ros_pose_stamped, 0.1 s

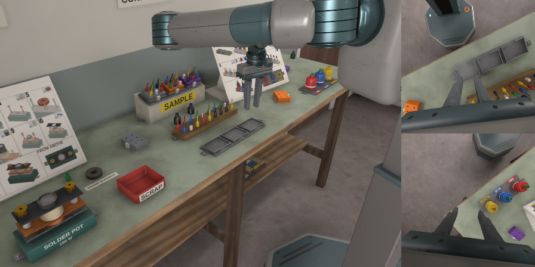R 591 -601 198, 0 0 -100, 48 88 0, 62. L 451 138 97, 0 0 -100, -1 100 0, 32. Base. Camera -453 846 651, 75 -41 -52, -47 -88 0
right_pose: {position: {x: 0.5910, y: -0.6005, z: 0.1982}, orientation: {x: 0.249, y: 0.969, z: 0.000, w: 0.000}}
right_gripper: {position: 0.0615}
left_pose: {position: {x: 0.4512, y: 0.1377, z: 0.0969}, orientation: {x: -0.003, y: 1.000, z: -0.001, w: 0.000}}
left_gripper: {position: 0.0321}
base: {forward: 0.0000, left: 0.0000, turn_left: 0.000}

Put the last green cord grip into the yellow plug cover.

right_pose: {position: {x: 0.5911, y: -0.6006, z: 0.1983}, orientation: {x: 0.249, y: 0.969, z: -0.001, w: 0.000}}
left_pose: {position: {x: 0.4495, y: 0.2099, z: 0.0933}, orientation: {x: -0.003, y: 1.000, z: 0.001, w: 0.000}}
base: {forward: -0.0001, left: 0.0000, turn_left: 0.000}
